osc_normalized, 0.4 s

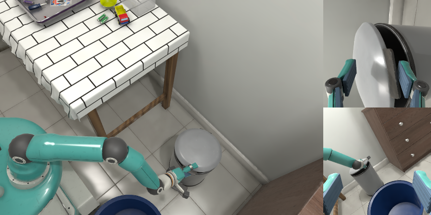R 504 -78 731, 36 93 -7, 83 -36 -42, 96. L 497 689 417, 19 85 -49, 0 -50 -87, 60. Camera 578 347 1600, -32 34 -88, 66 75 5

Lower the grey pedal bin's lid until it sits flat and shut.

[0.000, 0.000, 0.000, 0.000, 0.000, 0.000, -1.00, 0.020, -0.014, -0.157, 0.007, 0.072, -0.045, -0.25]
